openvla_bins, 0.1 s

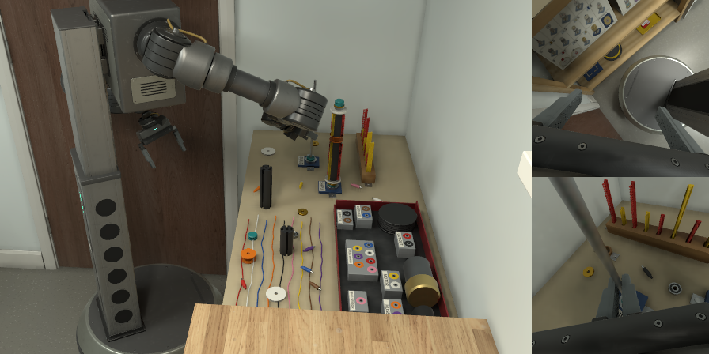R 159 -142 1991, 63 28 72, 59 43 -68, 7. L -336 -71 2002, 40 86 31, -80 50 -34, 110. Base. Camera 1814, 1 -85 -53

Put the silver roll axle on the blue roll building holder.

128 131 130 128 128 128 0 128 128 128 128 128 128 255 128 128 128
